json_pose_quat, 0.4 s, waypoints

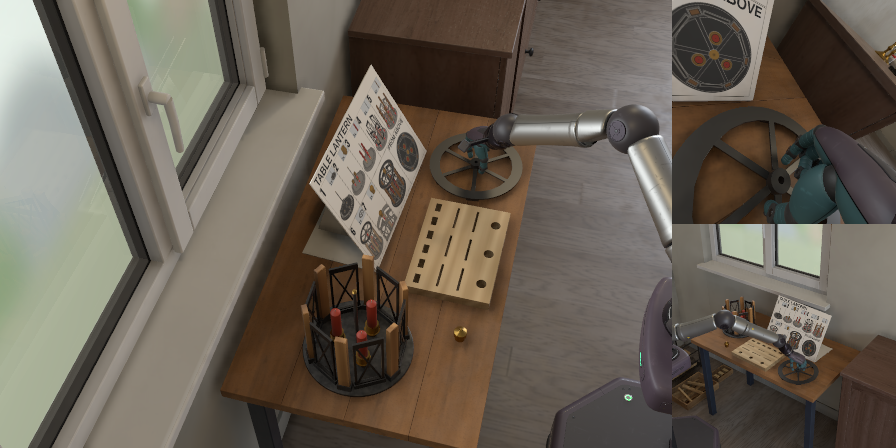R 580 -502 24, 0 0 -100, 59 -80 0, 31, tips 15 14 124, 15 77 125, 6 44 74, -10 40 66, -21 39 59. Base. Camera 410 1055 1631, 22 -60 -77, -96 -28 -5
{"arm": {"position": [0.580, -0.502, 0.024], "rotation": [0.001, 0.950, 0.313, -0.001], "gripper": 0.031, "thumb": [0.015, 0.014, 0.124], "index": [0.015, 0.077, 0.125], "middle": [0.006, 0.044, 0.074], "ring": [-0.010, 0.040, 0.066], "little": [-0.021, 0.039, 0.059]}, "base": [0.000, 0.000, 0.000]}

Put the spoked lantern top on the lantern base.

{"arm": {"position": [0.579, -0.503, 0.021], "gripper": 0.021, "thumb": [0.015, 0.021, 0.124], "index": [0.015, 0.069, 0.125], "middle": [0.006, 0.044, 0.073], "ring": [-0.010, 0.040, 0.065]}}
